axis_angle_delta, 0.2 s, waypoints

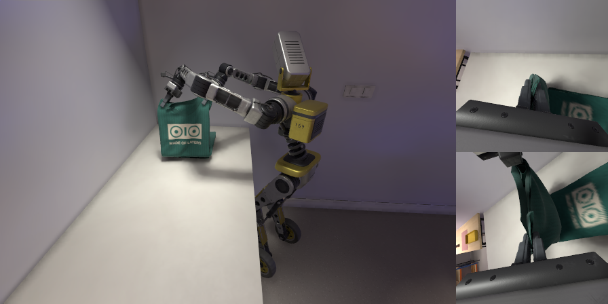R 403 257 328, 15 65 -75, 56 -68 -47, 7. L 564 405 313, 15 65 -75, 56 -68 -47, 7. Base. Camera -442 1020 685, 57 -65 -50, -74 -67 2

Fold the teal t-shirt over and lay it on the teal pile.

right position: 0.8 -1.0 -0.6; rotation: 0.69 0.63 0.35 0.1; gripper: 0.6
left position: 0.8 -0.9 -0.6; rotation: 0.72 -0.65 0.24 0.1; gripper: 0.5
base: 0.0 0.0 0.0
